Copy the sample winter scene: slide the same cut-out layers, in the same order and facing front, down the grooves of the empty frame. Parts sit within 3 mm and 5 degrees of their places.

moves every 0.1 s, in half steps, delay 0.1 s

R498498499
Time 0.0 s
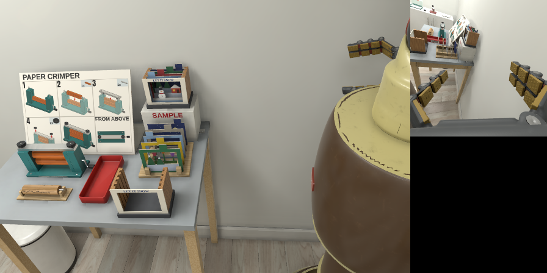C537 R589599446416528546535463586132e651476417

R497498497 B500503500
B500511500
B500521500
B500531500
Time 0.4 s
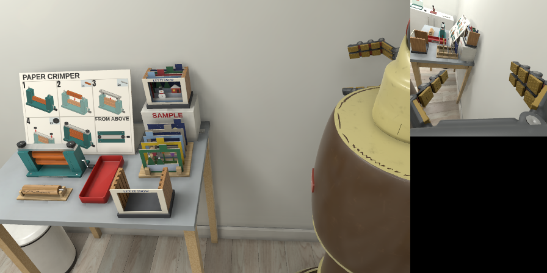C537 R588600442416528546535464586132e651476412

B500541500
B500549500
B500555501
B500559501
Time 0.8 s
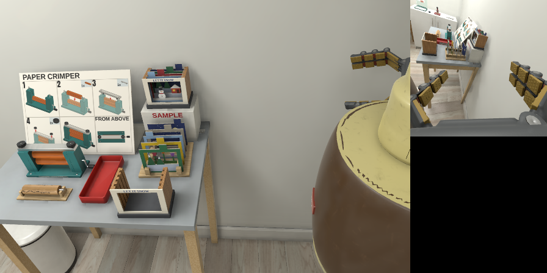C537 R583599422416528546535463586132e646476393

B500561500
B500560500
B500558500
B500553501
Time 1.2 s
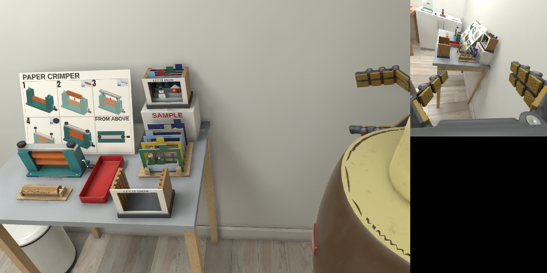C537 R577599398416528546535463586132e640476370

B500546501
B500538500
B500529500
B500518500
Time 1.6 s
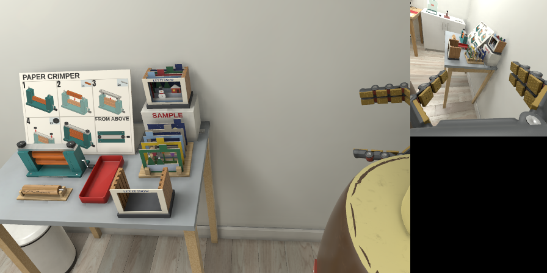C537 R573599381416528546535463586132e636477354

hold
hold
R496500507500500500460 B500500500
R479502509498500499460
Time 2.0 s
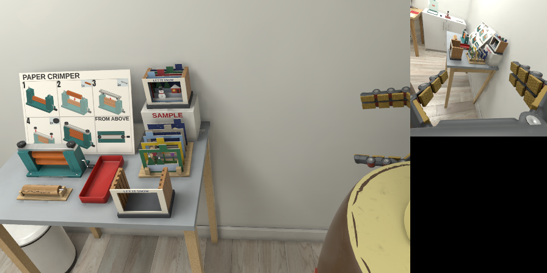C537 R573600381416528546535463586132e635477352

R460504513497498497460
R433508527493496496500
R414512543491496495500
R404514552490496494460
